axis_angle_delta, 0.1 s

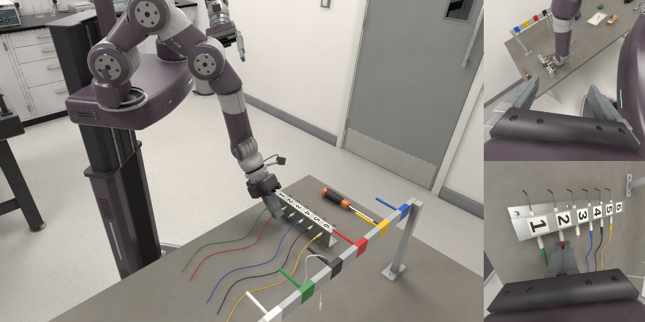R 484 -172 45, 50 -23 -83, 66 -51 54, 4. L 268 98 406, 31 -70 -64, -94 -15 -30, 94. Base. Camera 556 -948 752, -19 81 -56, 98 22 -1

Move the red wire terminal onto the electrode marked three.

right position: -0.7 -0.7 0.0; rotation: -0.48 0.25 -0.84 0.2; gripper: 0.0
left position: 0.0 0.0 0.0
base: 0.0 0.0 0.0
